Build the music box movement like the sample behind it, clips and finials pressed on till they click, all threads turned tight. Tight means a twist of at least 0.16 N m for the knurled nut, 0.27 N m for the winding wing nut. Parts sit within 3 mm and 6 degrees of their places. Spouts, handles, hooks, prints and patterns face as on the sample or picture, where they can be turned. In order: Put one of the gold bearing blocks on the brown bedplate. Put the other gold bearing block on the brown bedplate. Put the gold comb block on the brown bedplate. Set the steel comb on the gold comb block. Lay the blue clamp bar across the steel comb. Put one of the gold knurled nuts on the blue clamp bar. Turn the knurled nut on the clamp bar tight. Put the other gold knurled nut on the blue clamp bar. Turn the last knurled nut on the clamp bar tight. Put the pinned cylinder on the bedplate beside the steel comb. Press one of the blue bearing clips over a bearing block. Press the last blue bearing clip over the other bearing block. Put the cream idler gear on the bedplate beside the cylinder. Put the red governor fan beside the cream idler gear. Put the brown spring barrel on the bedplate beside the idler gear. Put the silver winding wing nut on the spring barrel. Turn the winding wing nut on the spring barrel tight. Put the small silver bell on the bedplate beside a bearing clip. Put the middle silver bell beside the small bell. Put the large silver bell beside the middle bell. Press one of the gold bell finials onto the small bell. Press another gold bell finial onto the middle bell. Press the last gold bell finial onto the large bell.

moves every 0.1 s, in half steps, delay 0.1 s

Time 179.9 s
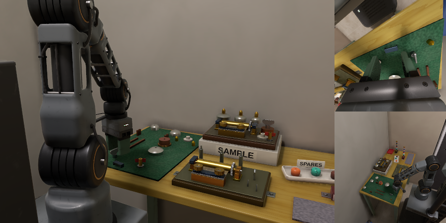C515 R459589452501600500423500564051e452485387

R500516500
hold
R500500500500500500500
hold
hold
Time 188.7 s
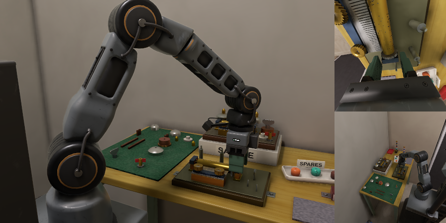C515 R550586424501600500542500591046e482492396

R478458566500480500500
R469480593500472500500
R464494605501468502500
R464500605501468502500
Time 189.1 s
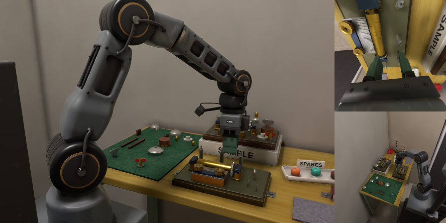C515 R544578440501600500527500596032e479492401

R466500607500468500500
R466502607500468500500
R464502605503468501500
R464502605503468501500
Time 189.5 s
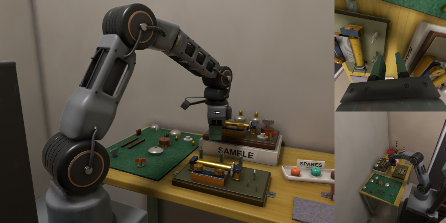C515 R537578463501600499503500600027e480496411

R464500605500468500500
R466500607500468500500
R466500607501468502500
R464502605501468502500
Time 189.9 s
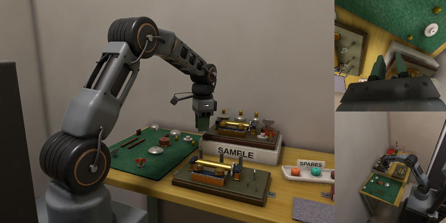C515 R529578486501600500479501598027e480503424

R466512604502468499500
R469524597502468499500
R476544574502468499500
R485560545501470502500
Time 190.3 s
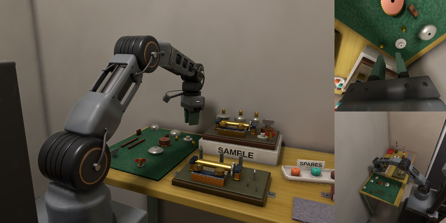C515 R521581508501600500456500590027e481514437

R495552518501478502500
R499536506502486499500
R500516500
R502504499500498500500
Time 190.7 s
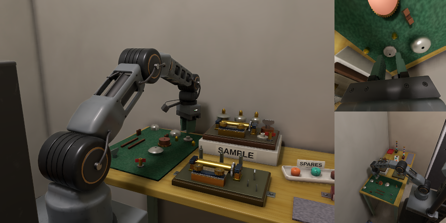C515 R520591512501600500443500582027e481518440

R502500499
hold
hold
R500504500
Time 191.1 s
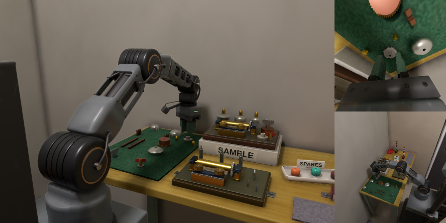C515 R520591511501600500443500582027e481518440

R500512500
R500524500
R502530499
R502526499
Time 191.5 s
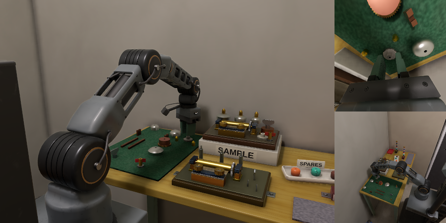C515 R520595511501600500443500582027e482520440

R500518500
hold
R500502500
R500500500500500500482
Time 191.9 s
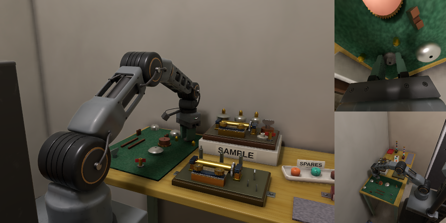C515 R520598511501600500443500582027e482520441

hold
hold
hold
hold
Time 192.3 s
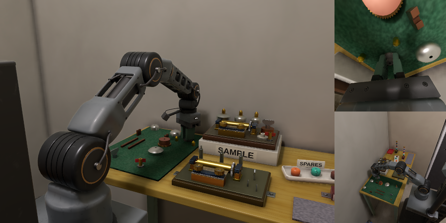C515 R520598511501600500443500582013e482520441

hold
R500498500
R500488500500500500496
R500474500500500500504
R502450499
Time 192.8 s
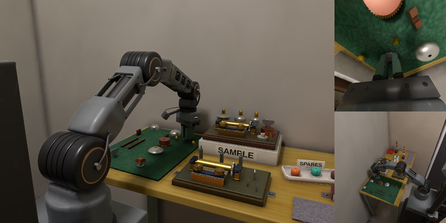C515 R520595511501600500443500582013e482519440

R502428496
R507414481
R515414460
R523442431
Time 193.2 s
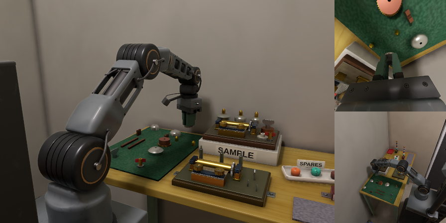C515 R522579507501600500443500582013e480512435

R530470408
R534490396
R536496395
R535500398
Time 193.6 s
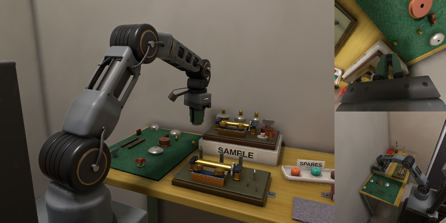C515 R529575486500600501443500582013e480501421

R535500398
R536500395
R536500395
R536500395
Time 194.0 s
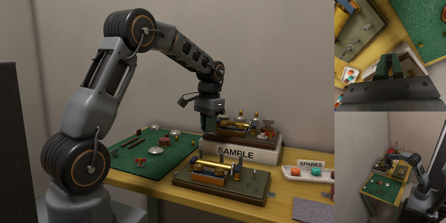C515 R537575464501600501443500582013e479495409

R536500395
R537500397
R536500395
R536500395
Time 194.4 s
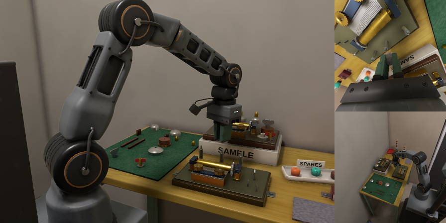C515 R544575441500600500443500582013e478491400

R535500398
R535508398
R532518404
R524540428
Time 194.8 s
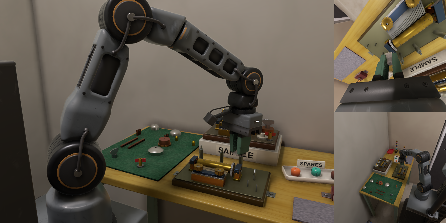C515 R552577419500600500443500582013e480491393

R516556454
R509552478
R503534493
R500516500
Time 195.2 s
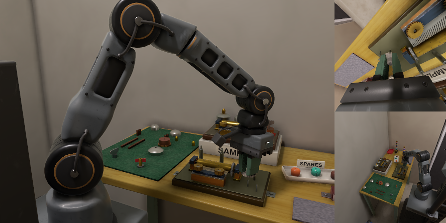C515 R554587412500600500443500582013e485493392

hold
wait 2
R500504500
R500508500
R500512500
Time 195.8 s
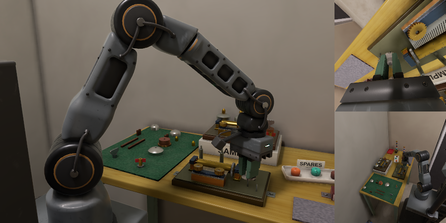C515 R554588413501600500443501582013e485493393

R498512501
R498510501
R500508500
R500510500
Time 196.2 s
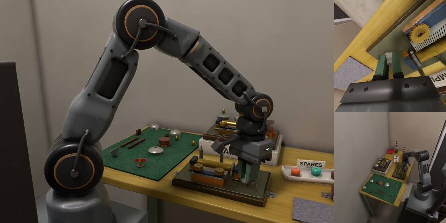C515 R554590413501600500443501582013e486494393

R500510500
R500510500
R500510500
R500510500
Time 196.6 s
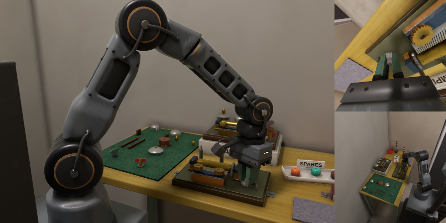C515 R554592413501600500443501582013e487494393

R500508500
R500508500
R500510500
hold
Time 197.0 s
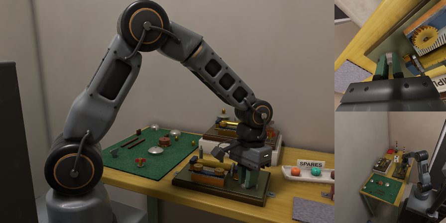C515 R554594413501600500443501582013e488495394

hold
R500502500500500500510
R500500500500500500508
hold
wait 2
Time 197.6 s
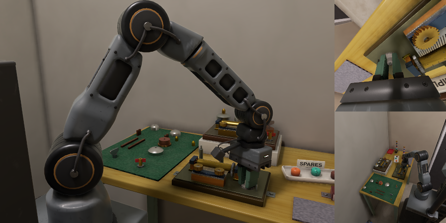C515 R554594413501600500443501582021e488495394

hold
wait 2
R500488500
R498474501500500500503
R492454505500502500500
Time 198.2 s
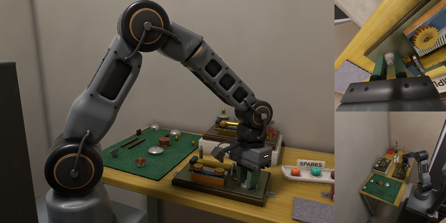C515 R554593413501600500443501582021e488494393

R481442512500506500500
R454446524500510500500
R428464536501514502500
R412482544501516502500
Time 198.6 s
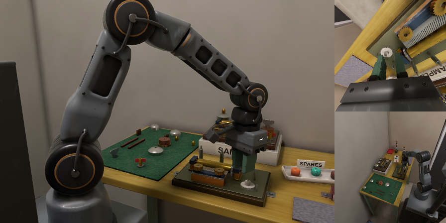C515 R547582416501600500448501585024e476489392

R407494547500518500500
R407500547500518500500
R407500547501516502500
R407500547501516502500
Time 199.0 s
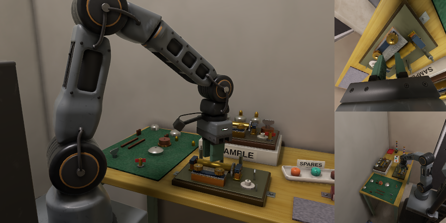C515 R527580426501600500459500591024e463486390

R405500548501518502500
R407502547501518502500
R407502547500516500500
R407500547500516500500
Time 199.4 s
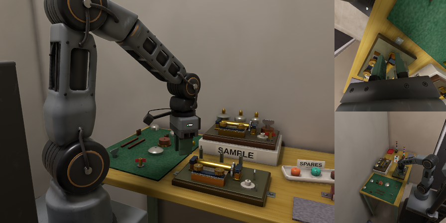C515 R507580436501600500471500596024e454485386

R407502547501518502500
R407506547501518502500
R411514546501516502500
R431534536501516502500
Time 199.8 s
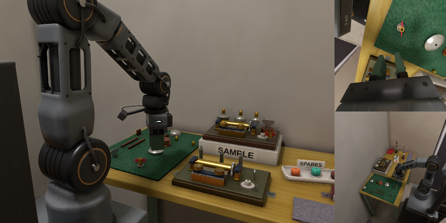C515 R487581446501600500483500599024e452485384

R454550524501516502500
R475546513501514502500
R489532505501508502500
R498516501
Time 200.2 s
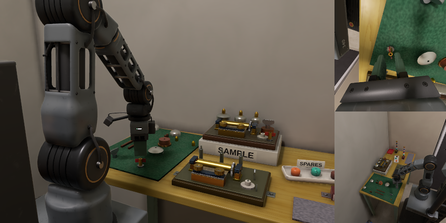C515 R478590450501600501494499600024e454485391

hold
R500500500500500500500
hold
hold
R501502502
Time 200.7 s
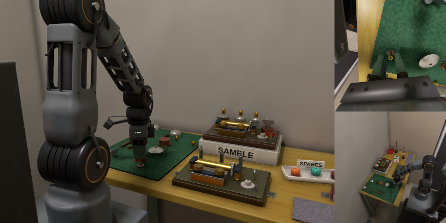C515 R478591450500600501494499600024e454485391

R501506502
R500514500
R500520500
R500516500
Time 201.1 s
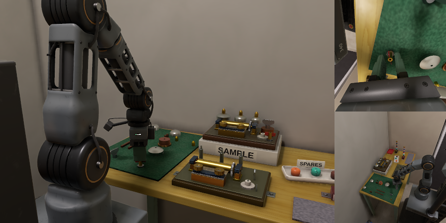C515 R478594451500600501494499600024e455485393

R500510500500498500500
hold
hold
R500500500500500500484
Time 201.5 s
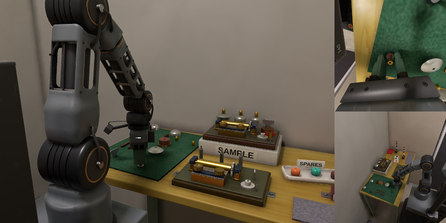C515 R478595451500600501493499600024e456486394

hold
hold
hold
hold
R500500500500500500496
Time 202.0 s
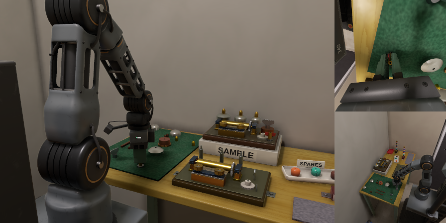C515 R478595451500600501493499600010e456486394

R500498500
R500488500500500500496
R502476499
R502454499500502500504
R506434499500506500500
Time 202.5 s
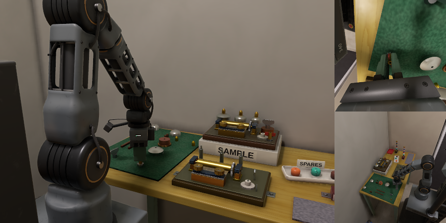C515 R478591450500600501493499600010e454485390

R525426487500508500500
R548430475500512500500
R568454462498514501500
R583480455497514499500
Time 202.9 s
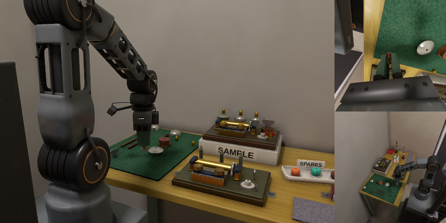C515 R485576447500600501501499600010e450485381

R590496451499514498500
R593500449499514498500
R593502449499514498500
R593502449499514498500
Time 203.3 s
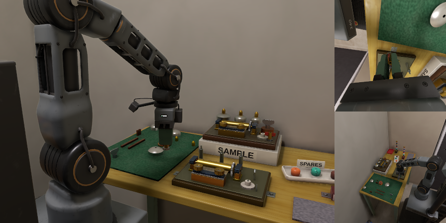C515 R504575436500600501511499599010e452485384

R593502449500514500500
R593502449500514500500
R593504449499514498500
R592502447499514498500
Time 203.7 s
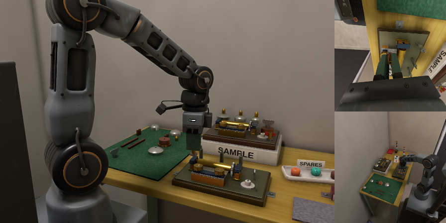C515 R524575426500600501521499598010e461485388

R593502449499514498500
R593504449499514498500
R591506450497514499500
R588512452497514499500
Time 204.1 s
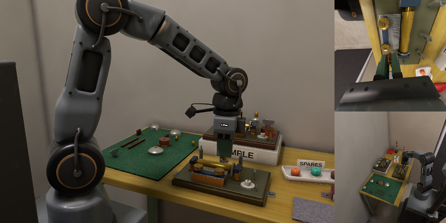C515 R543575415500600501532499595010e473488390

R574528460499514498500
R555542470499512498500
R530540484500510500500
R512530493500506500500
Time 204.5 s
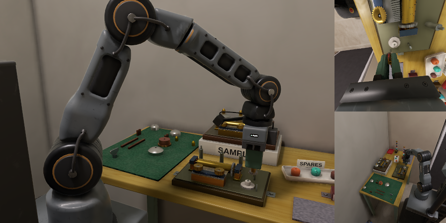C515 R557581407500600500540500591010e485493390

R502516499
R500506500
hold
hold
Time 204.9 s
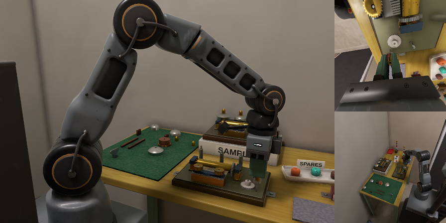C515 R558584407500600500542500591010e486493391

R500500500500502500500
R500504500
R500510500502502499500
R498512501
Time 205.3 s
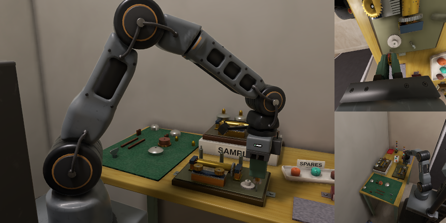C515 R558585407500600500543500590010e486493391

R498510501
R500508500
R500510500
R500510500
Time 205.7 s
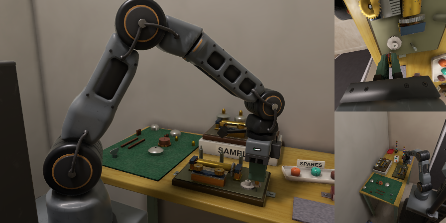C515 R558587407501600500543499590010e487494391

R500510500
R500508500
R500508500
R500510500
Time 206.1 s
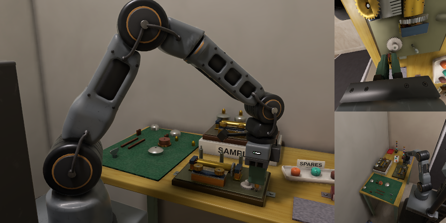C515 R558589407501600500543499590010e488494391

R500510500
R500510500
R500508500
R500506500
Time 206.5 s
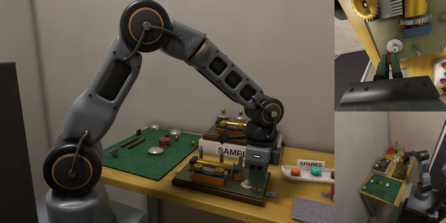C515 R558591407501600500543499590010e489495391

hold
hold
R500502500500500500510
R500500500500500500508
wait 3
